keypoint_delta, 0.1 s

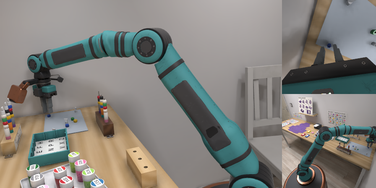R -462 340 1098, 0 100 0, 85 0 -52, 27. Base. Camera 379, -1 25 97, 100 6 0

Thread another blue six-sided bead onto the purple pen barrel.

R501517500 B500500500
